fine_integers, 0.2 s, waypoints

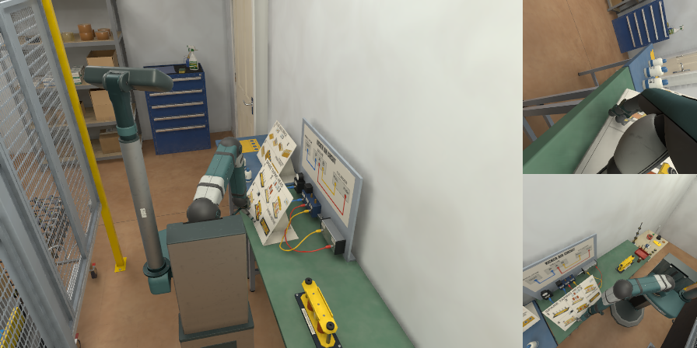R 577 -255 30, 4 -47 -88, 99 14 -3, 96, tips 15 -12 123, 24 106 124, 7 106 125. Base. Camera -968 7 1234, 84 -18 -52, -21 -98 0
57734,-25466,2953,17981,20810,-4829,9600,1475,-1207,12293,2398,10581,12429,717,10643,12483,0,0,0

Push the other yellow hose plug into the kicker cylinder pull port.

58478,-28233,2938,18519,20509,-4865,9600,1479,-1220,12289,2389,10583,12391,672,10683,12477,0,0,1
